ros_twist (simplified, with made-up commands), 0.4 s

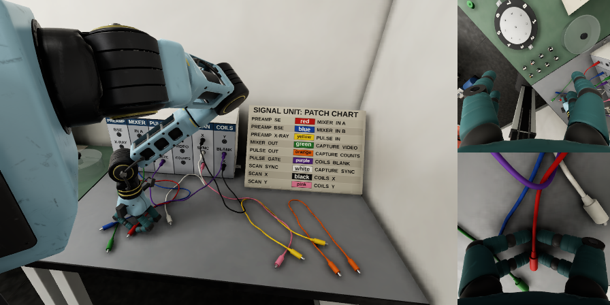R 293 -225 -8, 2 -2 -100, -77 -64 0, 5, tips 19 -10 109, 19 11 109, -19 13 108, -19 -13 108. L 547 107 361, 0 0 -100, 29 -96 0, 112, tips 19 66 131, 19 -66 131, -19 -66 131, -19 66 131. Base. Camera -256 -198 520, 76 -44 -48, -49 -87 3

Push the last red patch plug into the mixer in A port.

right_twist: {linear: {x: 0.000, y: -0.001, z: -0.001}, angular: {x: 0.00, y: 0.00, z: 0.00}}
right_gripper: {position: 0.000}
right_thumb: {thumb_x: 0.000, thumb_y: 0.009, thumb_z: 0.000}
right_index: {index_x: 0.000, index_y: -0.011, index_z: -0.001}
right_middle: {middle_x: 0.000, middle_y: 0.009, middle_z: -0.001}
right_ring: {ring_x: 0.000, ring_y: -0.009, ring_z: -0.001}
left_twist: {linear: {x: 0.000, y: 0.001, z: 0.000}, angular: {x: 0.00, y: 0.00, z: 0.00}}
left_gripper: {position: 0.112}
left_thumb: {thumb_x: 0.000, thumb_y: 0.000, thumb_z: 0.000}
left_index: {index_x: 0.000, index_y: 0.000, index_z: 0.000}
left_middle: {middle_x: 0.000, middle_y: 0.000, middle_z: 0.000}
left_ring: {ring_x: 0.000, ring_y: 0.000, ring_z: 0.000}
cmd_vel: {linear: {x: 0.000, y: 0.000}, angular: {z: 0.000}}
